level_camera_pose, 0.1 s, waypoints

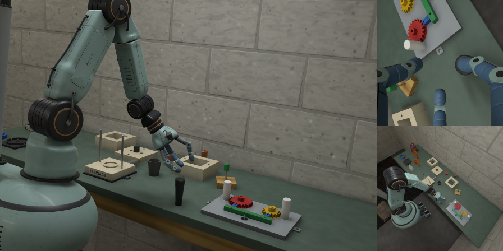R 13 454 1343, 65 76 -9, -75 65 10, 54, tips 0 -35 147, 30 18 147, -30 17 147. Base. Camera 606, 2 23 97, 100 -7 0
R503614586565576491425565510054t500500500i500500500m500500500 B500500500

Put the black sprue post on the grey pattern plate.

R494616584564576490425565511054 B501501500
